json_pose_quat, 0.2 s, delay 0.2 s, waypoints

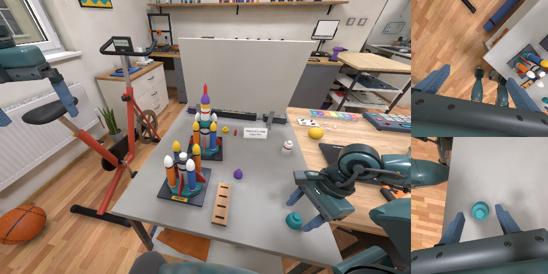R 233 -337 50, 2 26 -97, 99 -11 0, 60. L 486 218 324, 0 0 -100, 0 -100 0, 110. Base. Camera 111 -26 487, 75 -24 -62, -30 -95 0
{"right": {"position": [0.233, -0.337, 0.050], "rotation": [0.089, -0.740, -0.660, -0.096], "gripper": 0.060}, "left": {"position": [0.486, 0.218, 0.324], "rotation": [0.000, 1.000, 0.000, 0.000], "gripper": 0.110}, "base": [0.000, 0.000, 0.000]}

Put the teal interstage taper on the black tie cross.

{"right": {"position": [0.233, -0.338, 0.018], "rotation": [0.088, -0.740, -0.660, -0.096]}, "base": [0.000, 0.000, 0.001]}
